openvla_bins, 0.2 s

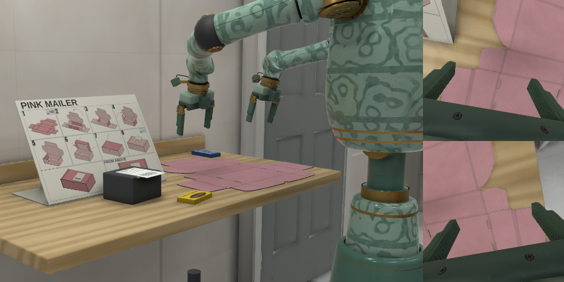R 176 -80 1980, -24 95 22, 69 0 72, 110. L -56 -43 1743, -10 92 37, 69 -20 69, 110. Base. Camera 386, 1 -99 -15

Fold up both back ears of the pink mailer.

128 142 130 128 128 128 255 128 141 131 128 128 128 255 128 128 128
